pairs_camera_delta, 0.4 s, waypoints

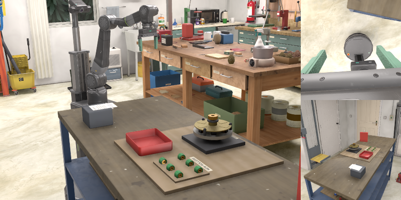R -12 -322 2377, 4 96 27, -76 21 -61, 110. Base. Camera 1705, -3 -96 -27

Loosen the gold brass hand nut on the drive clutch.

position x=+1 y=+0 z=+1 rotation rx=+0.0 ry=+0.0 rz=+0.1 | base forward=+11 left=+32 turn_left=-2.6
